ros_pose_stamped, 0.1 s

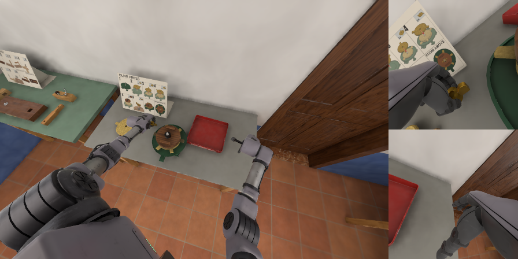R 646 11 186, 0 0 -100, 100 0 0, 96, tips 15 -12 123, 26 105 124, 5 106 125, -16 106 122, -40 102 103. L 392 654 53, 4 2 -100, -90 -43 -5, 24, tips 14 -26 124, 22 -64 125, 5 -67 125, -12 -42 56, -28 -39 51. Base. Camera 209 43 948, 36 32 -88, 66 -75 0
right_pose: {position: {x: 0.6458, y: 0.0111, z: 0.1857}, orientation: {x: 0.707, y: 0.707, z: 0.000, w: 0.001}}
right_gripper: {position: 0.0960}
right_thumb: {thumb_x: 0.0150, thumb_y: -0.0120, thumb_z: 0.1231}
right_index: {index_x: 0.0259, index_y: 0.1054, index_z: 0.1244}
right_middle: {middle_x: 0.0050, middle_y: 0.1063, middle_z: 0.1253}
right_ring: {ring_x: -0.0161, ring_y: 0.1062, ring_z: 0.1217}
right_little: {little_x: -0.0397, little_y: 0.1020, little_z: 0.1032}
left_pose: {position: {x: 0.3919, y: 0.6536, z: 0.0531}, orientation: {x: -0.844, y: 0.535, z: -0.013, w: 0.018}}
left_gripper: {position: 0.0241}
left_thumb: {thumb_x: 0.0141, thumb_y: -0.0263, thumb_z: 0.1238}
left_index: {index_x: 0.0220, index_y: -0.0637, index_z: 0.1250}
left_middle: {middle_x: 0.0050, middle_y: -0.0670, middle_z: 0.1254}
left_ring: {ring_x: -0.0117, ring_y: -0.0421, ring_z: 0.0563}
left_little: {little_x: -0.0276, little_y: -0.0394, little_z: 0.0512}
base: {forward: 0.0000, left: 0.0000, turn_left: 0.000}

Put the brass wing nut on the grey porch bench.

right_pose: {position: {x: 0.6458, y: 0.0110, z: 0.1856}, orientation: {x: 0.707, y: 0.707, z: 0.000, w: 0.000}}
left_pose: {position: {x: 0.3923, y: 0.6568, z: 0.0274}, orientation: {x: -0.830, y: 0.557, z: -0.014, w: 0.021}}
left_gripper: {position: 0.0091}
left_thumb: {thumb_x: 0.0199, thumb_y: -0.0665, thumb_z: 0.1050}
left_index: {index_x: 0.0202, index_y: -0.0423, index_z: 0.1164}
left_middle: {middle_x: 0.0050, middle_y: -0.0448, middle_z: 0.1152}
left_ring: {ring_x: -0.0116, ring_y: -0.0422, ring_z: 0.0562}
left_little: {little_x: -0.0274, little_y: -0.0395, little_z: 0.0511}
